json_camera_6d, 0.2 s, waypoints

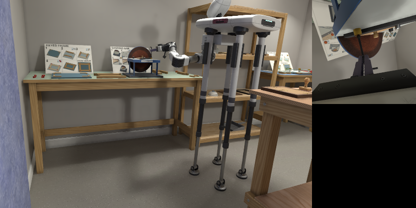R -40 -522 2222, -88 6 47, -45 21 -87, 5. Base. Camera 1111, 5 -97 -25
{"arm": {"position": [-0.040, -0.522, 2.222], "rotation": [0.147, 0.976, 0.159, -0.445, 0.208, -0.871], "gripper": 0.005}, "base": [0.000, 0.000, 0.000]}

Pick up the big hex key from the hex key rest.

{"arm": {"position": [-0.040, -0.519, 2.223], "rotation": [0.142, 0.978, 0.156, -0.446, 0.204, -0.872], "gripper": 0.000}, "base": [0.000, 0.000, 0.000]}
